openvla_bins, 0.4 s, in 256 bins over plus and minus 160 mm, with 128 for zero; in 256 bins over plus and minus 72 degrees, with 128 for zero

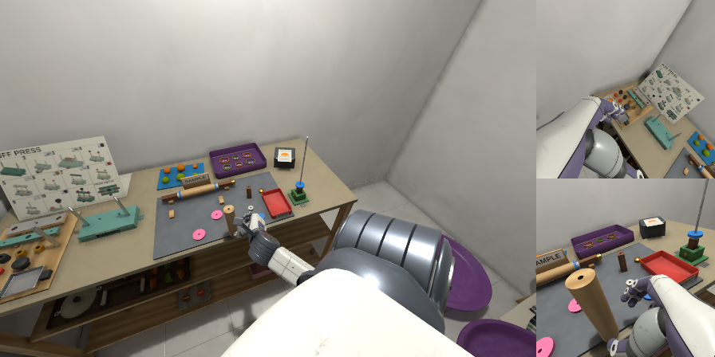R -103 184 748, -65 32 69, 41 -62 67, 57, tips 15 11 124, 24 83 126, 6 83 126, -10 40 66, -21 39 59. L -564 179 186, 17 -11 98, 98 -8 -18, 96, tips 15 12 123, 21 -106 124, 4 -106 125, -13 -107 122, -28 -104 102. Base. Head -49 42. Camera 724, 0 -74 -67

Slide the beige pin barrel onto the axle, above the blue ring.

108 130 142 128 128 128 152 128 128 128 128 128 128 128 128 128 128 128 128 128 128 128 128 128 128 128 128 128 255 128 128 128 128 128 128 128 128 128 128 128 128 128 128 128 128 128 128 128 128
